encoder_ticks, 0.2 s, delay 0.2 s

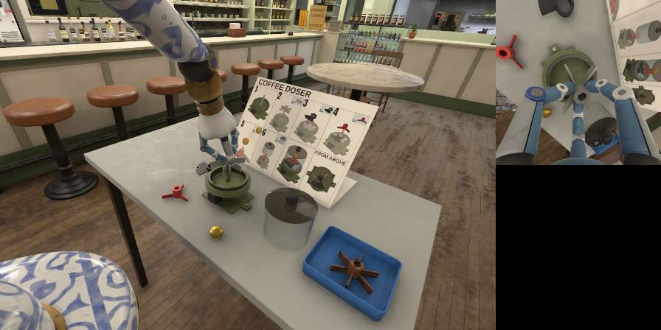R joints -24 21 -1 107 -6 35 71, 532 180 955, 29 5 -95, 70 -69 18, 23, tips 0 -17 146, 18 11 146, -18 10 147. Torso joints 506. Base. Camera 220 -279 1280, 55 65 -53, 78 -62 4
1776,2290,2034,3267,1976,2444,2855,23,0,-17,146,18,11,146,-18,10,147,506,0,0,2048

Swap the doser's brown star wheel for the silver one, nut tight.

1775,2300,2033,3275,1975,2425,2857,9,0,-8,142,6,7,141,-3,2,139,506,0,0,2048
